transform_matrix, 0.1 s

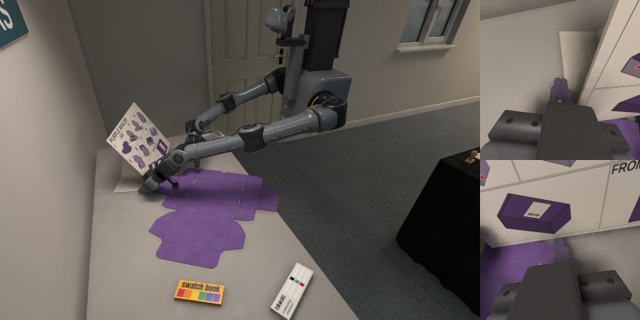R 717 -24 18, 70 -12 -71, -17 -99 0, 0. L 827 108 18, 64 -29 -71, -41 -91 -1, 0. Base. Camera 660 1065 760, -24 -80 -55, -96 27 2
right matrix: 0.697 -0.171 0.696 0.717 -0.119 -0.985 -0.123 -0.024 0.707 0.003 -0.707 0.018; gripper: 0.000
left matrix: 0.644 -0.411 0.645 0.827 -0.296 -0.911 -0.285 0.108 0.705 -0.007 -0.709 0.018; gripper: 0.000
base: 0.000 0.000 0.000

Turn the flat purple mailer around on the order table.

right matrix: 0.697 -0.168 0.697 0.719 -0.119 -0.986 -0.119 -0.024 0.707 0.000 -0.707 0.016
left matrix: 0.645 -0.413 0.643 0.827 -0.296 -0.911 -0.288 0.104 0.705 -0.005 -0.709 0.016; gripper: 0.005
